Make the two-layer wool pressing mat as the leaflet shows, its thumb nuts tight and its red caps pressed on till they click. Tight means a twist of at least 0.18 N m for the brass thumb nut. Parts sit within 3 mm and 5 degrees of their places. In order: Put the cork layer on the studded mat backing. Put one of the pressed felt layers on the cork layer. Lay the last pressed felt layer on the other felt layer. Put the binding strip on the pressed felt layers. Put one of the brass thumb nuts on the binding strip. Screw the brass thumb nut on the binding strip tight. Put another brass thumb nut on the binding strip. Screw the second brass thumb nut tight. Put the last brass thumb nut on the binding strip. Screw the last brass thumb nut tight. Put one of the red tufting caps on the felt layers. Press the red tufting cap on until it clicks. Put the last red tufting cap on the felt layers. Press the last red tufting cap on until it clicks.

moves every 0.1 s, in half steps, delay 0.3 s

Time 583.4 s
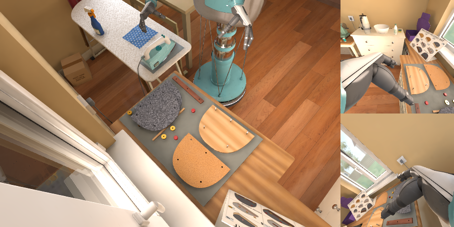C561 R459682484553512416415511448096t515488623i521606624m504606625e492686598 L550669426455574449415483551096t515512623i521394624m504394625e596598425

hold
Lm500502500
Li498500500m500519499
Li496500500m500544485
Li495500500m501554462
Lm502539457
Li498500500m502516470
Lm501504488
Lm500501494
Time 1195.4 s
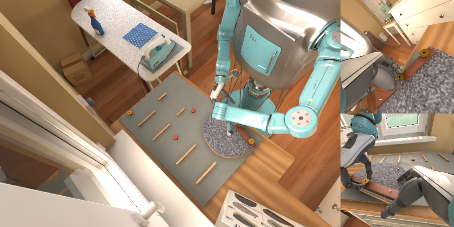C561 R543746387541570441415504447067t515488623i515596626m506544575e556724500 L557743362500600500407500462018t515469623i524436625m506436625e592671328

hold
hold
hold
Ri498497500
hold
Ri497497500
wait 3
L499500503499506498500
L499500503499512498500
L500498504500516500500
L500498504500516500500
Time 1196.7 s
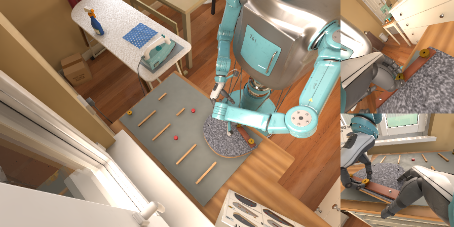C561 R543746387541570441415504447067t515488623i516596626m506544575e556724500 L557743362500600500407500463018t515469623i524436625m506436625e592671328

hold
hold
hold
hold
hold
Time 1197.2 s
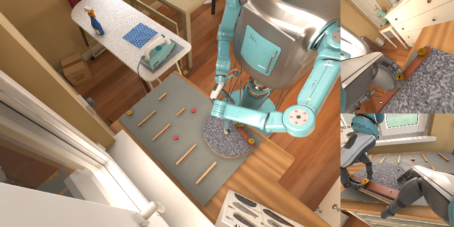C561 R543746387541570441415504447067t515488623i516596626m506544575e556724500 L557743362500600501404500472018t515469623i524436625m506436626e591671329

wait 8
Ri497496500
hold
hold
hold
hold
Ri497495501
hold
hold
hold
hold
L499500503498502501500
hold
Ri497496500
hold
Ri496497500
hold
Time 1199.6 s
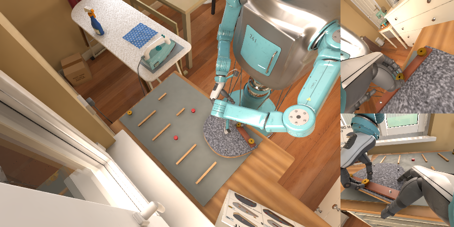C561 R543746387541570441415504447067t515488623i516596626m506544575e556724500 L557743362500600500404500472018t514469623i524436625m506436626e591671329

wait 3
Ri497497500 L499498503500504500500
L499498503500508500500t497475490i499512496
L499500503499512498500
L499500503499516498500
L499498503500516500500
hold
hold
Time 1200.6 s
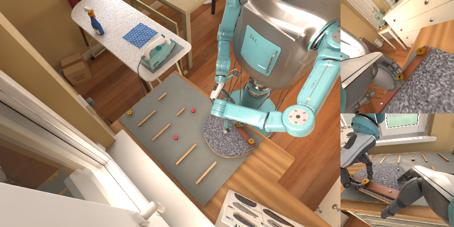C561 R543746387541570441415504447067t515488623i515596626m506544575e556724500 L557743362500600500403500476018t515469623i525436625m506436626e590671330

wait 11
Ri498497500
hold
hold
hold
hold
Ri497496501
hold
Ri497495501
Ri497496500 Lt498475490i497512495
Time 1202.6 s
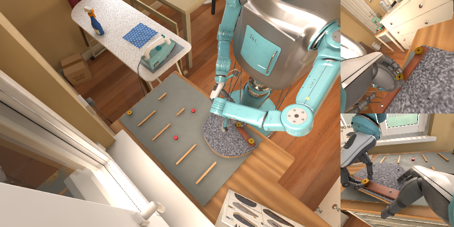C561 R543746387541570441415504447067t515488623i516596626m506544575e556724500 L557743362500600501402500482018t515469623i525436625m506436626e589671330

hold
Ri497497500
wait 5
Ri496497500
Ri496498500
hold
hold
hold
hold
Ri497498500
Ri497499500
hold
Ri497499499
Ri497500499
hold
hold
hold
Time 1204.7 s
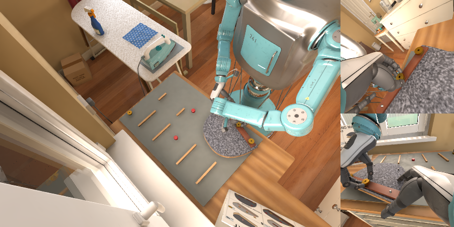C561 R543746387541570441415504447067t515488623i515597626m506544575e556724500 L557743362500600501402500482018t515469623i524436624m506436626e589671330

Ri497499500
Ri497498500
hold
Ri497497500
Lt499483494i498508497m500509496
Lt500496499i500502499m500502499
Ri497496501 Lt500501500i500499500m500499500
Lt499501500i500499500m500499500
Lt499502500i500499500m500498500
Ri497496500 Lt499502500i500498500m500498500
Lt499507500i500493500m500493500
Ri497497500 Lt500508500i500491500m500493499
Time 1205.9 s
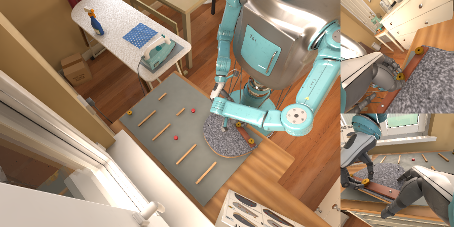C561 R543746387541570441415504447067t515488623i516596626m506544575e556724500 L557743362500600501402500482022t516471624i524434624m506434626e589671330

Li500494501
Li499499501m501498500
hold
L500498500t500501501e496490500
L500490500500498500500e498488496
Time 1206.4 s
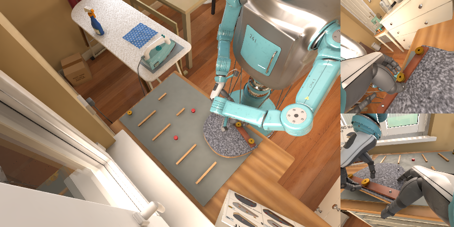C561 R543746387541570441415504447067t515488623i516596626m506544575e556724500 L557743362500600500402500483039t515480624i524425625m506426625e589671330

L499480498500492500500
L504478489500482500500
L514482467500472500500
L527488444500464500500
L537494426500462500500
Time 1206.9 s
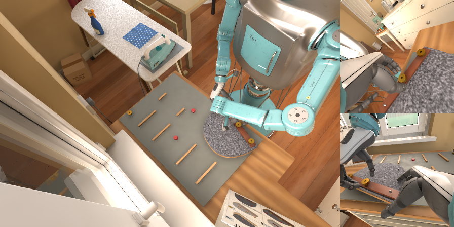C561 R543746387541570441415504447067t515488623i516597626m506544575e556725500 L557740362500600500402500479040t515481625i524426626m507426625e589669330

L542500422500462500500
L539506426499462498500e563490474
L530510440499464498500e549492482
L516516467500468500500
L504522489500474500500
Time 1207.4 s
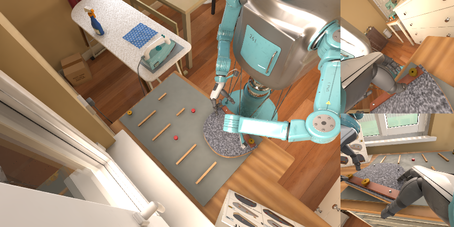C561 R543746387541570441415504447067t515488623i516597626m506544575e556725500 L566738346500600500414500448040t515481625i524426626m507426625e604667321

L499522498500486500500
L498516501
L500508500
L499504498500500500500
L499502498
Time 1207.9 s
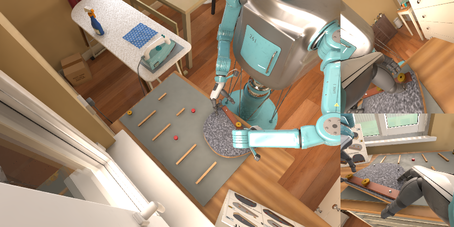C561 R543746387541570441415504447067t515488623i516596626m506544575e556725500 L569742340500600500428500431040t515481625i523426626m507426625e612667319

hold
hold
hold
hold
hold
hold
hold
Ri496497500
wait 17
Ri497496500
hold
hold
hold
hold
hold
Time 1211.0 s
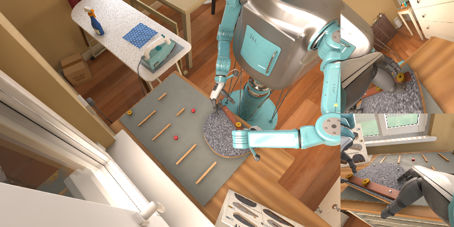C561 R543746387541570441415504447067t515488623i516596626m506544575e556725500 L569743340500600500428500431040t515481625i523426626m507426625e612668319

Ri497495501
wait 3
Lt500497500i500502500m500503500
Lt500493499i500503499m500503499
Ri497496500 Lt500498500i500502500m500502500
Lt500494500i500506500m500506500
Ri497497500 Lt500490500i500511500m500511500
Lt500493500i500507500m500506500
Lt501491497i500504498m500504498
Lt502480493i499508497m499507496
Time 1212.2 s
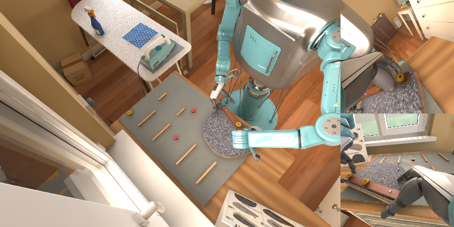C561 R543746387541570441415504447067t515488623i516596626m506544575e556725500 L569743340500600500428500431031t515476625i524430625m507430625e612668319

Lt503471488i498513495m499512494
Lt503473489i498514495
Lt504473489i497516495m500512495
hold
hold
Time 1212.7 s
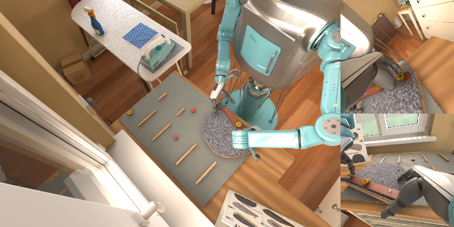C561 R543746387541570441415504447067t515488623i516596626m506544575e556725500 L568743340500600500428500431018t514468623i524435625m506437624e611668319

hold
hold
L501500497500504500500
L501500497500510500500
Ri496496500 L501500497500516500500
L501500497500518500500
L501500497499514498500
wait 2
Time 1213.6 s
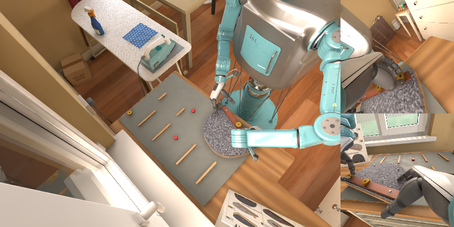C561 R543746387541570441415504447067t515488623i516596626m506544575e556725500 L568743340500600501424500436018t516469624i523434625m506437624e610668320

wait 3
Ri497495501
Lt501473489m500510496
hold
hold
Ri496496500
Ri496497500
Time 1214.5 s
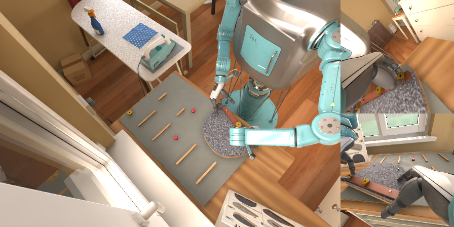C561 R543746387541570441415504447067t515488623i516596626m506544575e556725500 L568743340500600501420501440018t517469624i523434625m506438624e609668320

hold
Ri496498500
Lt500473489i498517494
Ri496498499 L503500497498502501500
Ri496499499 L503500497498506501500
L503500497500512500500
Ri496499500 L501500497500514500500
L503500497499510498500
Ri496498500 L502500495499506498500
hold
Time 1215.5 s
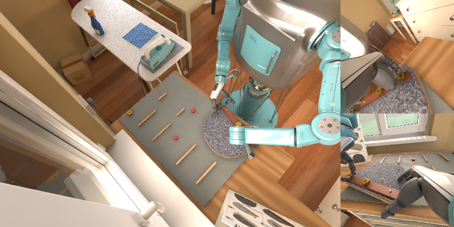C561 R543746387541570441416504447067t515488623i516597626m506544575e556725500 L568743341500600501417500444017t516469624i523434625m506438624e609668320

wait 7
Lt499473489
hold
hold
hold
hold
L503500497498506501500
Ri496498500 L503500497498512501500
L503500497500514500500
L503500497499512498500
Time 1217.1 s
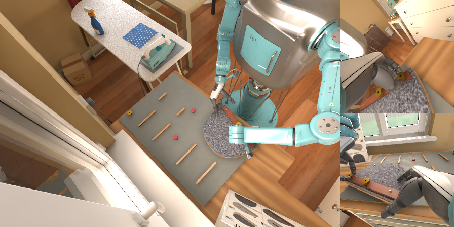C561 R543746387541570441416504447067t515488623i516597626m506544575e556725500 L568743340500600501415500447017t515468624i523434625m506438624e608668320

L502500495499508498500
Li498518494m500508497
L502500495t505474489i498520493m500508497
Lt509475490
Ri495499499 Lt511483493i498515495m499507497
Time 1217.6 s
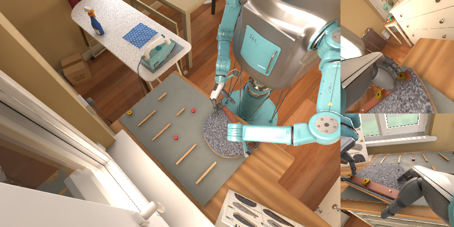C561 R543746387541569441416504446067t515488623i516597626m506544575e556725500 L568743341500600500411500454014t511467623i523435625m506440624e607668321

Lt507489496i499504499
Lt505494498i499502500m499508497
Lt503515507i501490504m501497502
Ri495497500 Lt503509505i501493503m501499501
Lt503515506i501495502m500499501
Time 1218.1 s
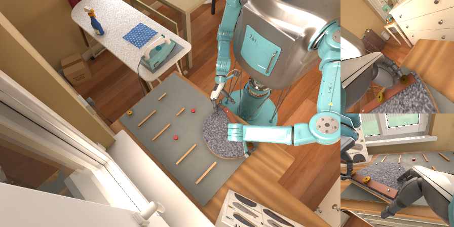C561 R544746387541569441416505446068t515488623i516597626m506544575e556725500 L569743340500600500411500455000t512450618i522448622m506443623e607668320

Ri495495500 Lt503516505
Lt504518505
Ri495494501 Lt504520505
Lt505519505
Ri496493501 Lt505519505
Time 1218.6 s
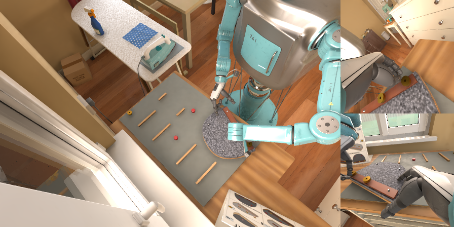C561 R544746387541569441416505446068t515488623i516598625m506544575e556725500 L569742341500600500411500455000t513454620i523441625m506441625e607668320

L498508495500502500500t505518504
L497508493500506500500t505519504
L497510493500506500500t505517503
Lt505517503
hold
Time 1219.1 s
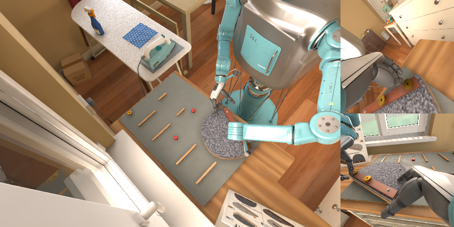C561 R543746387541570441416504447067t515488623i515597626m506544575e556725500 L569742341500600500410500456008t514463624i523440625m506441625e607667320

R499502498500500500500i496494500 L499502498
Lt504511502
Lt504508501
Ri499498500 Lt502503500
Ri500498501 L499502498t502501500
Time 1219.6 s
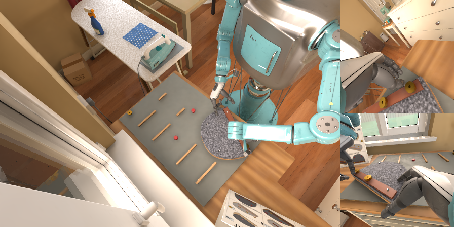C561 R543746387540570440416503447067t515488623i514595626m506544575e556725500 L569742341500600500409500458015t516471626i523440625m506441625e607667320

Lt501499500
Ri501499501 Lt501497500
Lt501495500
Ri501501500 Lt500494499
Ri501502499 Lt498494498
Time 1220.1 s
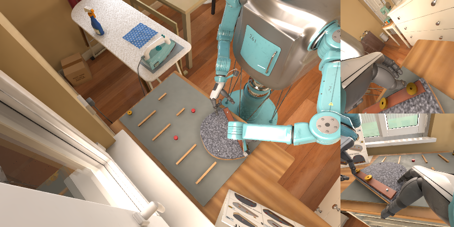C561 R543745387540569440415503447065t515488623i513593627m506544575e556725500 L569742340500600500409500458018t517474626i523440625m506441625e607667320

Ri501503499
Ri501504499
Lt499499500
hold
hold
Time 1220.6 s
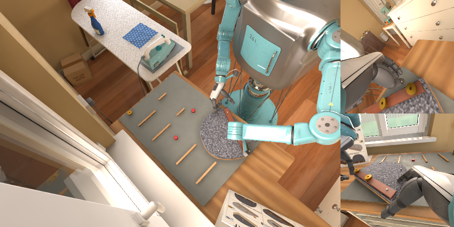C561 R543746387540570441415504447067t515488623i516595626m506544575e556725500 L569742340500600500409500458010t516466624i523440625m506441625e607667320

hold
hold
hold
hold
Ri499500500
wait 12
Ri499501499
hold
hold
Ri499500500
Ri499499501
Ri499498501
Ri499498500
hold
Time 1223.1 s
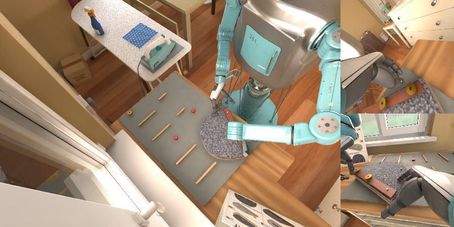C561 R543746387541570441416504447068t515488623i516597625m506544575e556725500 L569742340500600500409500458010t515465624i523440625m506441625e607667320

hold
hold
Ri499498501
Ri499497501
hold
hold
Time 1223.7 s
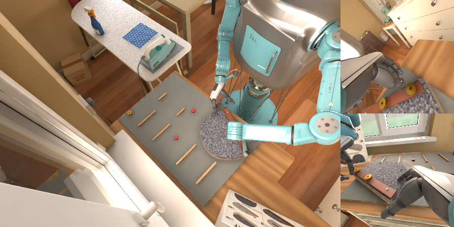C561 R543746387541570441416504447067t515488623i516596625m506544575e556725500 L569742340500600500409500458010t515465624i523440625m506441625e607667320

hold
Ri499498500
hold
Ri499499500
hold
hold
hold
hold
hold
hold
hold
hold
Ri499499500
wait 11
Ri500499500
hold
hold
hold
Ri499498500
hold
hold
Ri499498501
Ri499497501
hold
hold
hold
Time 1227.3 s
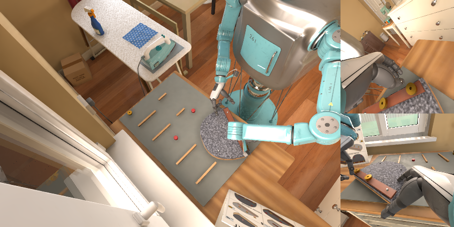C561 R543746387541570441415504447067t515488623i516596626m506544575e556725500 L569742340500600500409500458010t515465624i523440625m506441625e607667320

hold
Ri500499500
hold
hold
Ri499499500
hold
Ri499499500
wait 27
Ri499498500
hold
hold
hold
hold
hold
Ri499497501
hold
hold
hold
Ri499498500
Ri499499500
hold
hold
Ri499500500
hold
hold
Ri500501499
hold
Ri499501499
Ri499501500
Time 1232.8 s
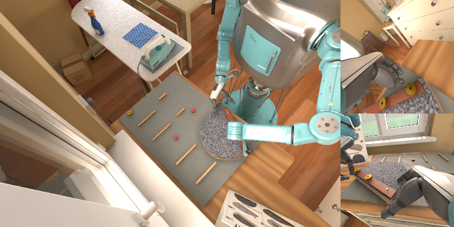C561 R543746387541570441416504447067t515488623i515596626m506544575e556725500 L569742340500600500409500458010t515465624i523440625m506441625e607667320

Ri499500500
hold
Ri499499500
hold
Ri499498501
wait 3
Ri499500500
hold
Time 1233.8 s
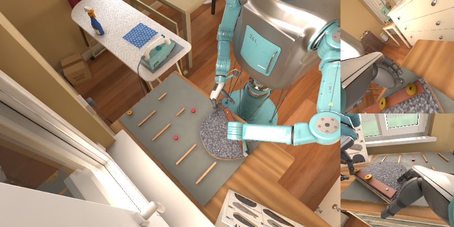C561 R543746387541570441416504447067t515488623i516596626m506544575e556725500 L569742340500600500409500458010t515465624i523440625m506441625e607667320

Ri499501499
Ri499502499
Ri499502499
Ri499502499
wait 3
Ri499500500
hold
Ri500499501
Ri500498501
hold
hold
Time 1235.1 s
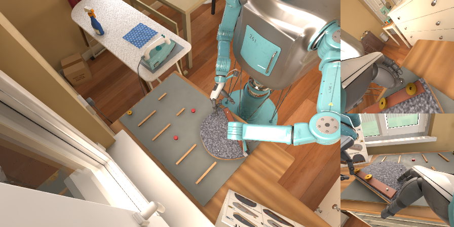C561 R543746387541570441416504447067t515488623i515597625m506544575e556725500 L569742340500600500409500458010t515465624i523440625m506441625e607667320

Ri499499500
Ri499500500
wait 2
Ri499501499
hold
Ri499501499
hold
Ri499500500
hold
